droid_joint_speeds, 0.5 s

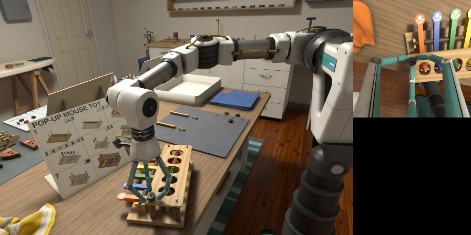R joints 94 -8 -103 59 -82 79 8, 528 212 111, 0 0 -100, -53 -85 0, 36, tips 0 -24 200, 21 12 199, -21 12 199. Torso joints 338. Base. Camera 313 690 612, 23 -87 -44, -97 -23 -4

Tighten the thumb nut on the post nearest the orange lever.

[-0.04, 0.01, 0.06, 0.00, -0.07, 0.04, -2.24, 0.79, 0.000, 0.000, 0.000, 0.000, 0.000, 0.000, 0.000, 0.000, 0.000, 0.000, 0.000, 0.000, 0.000]
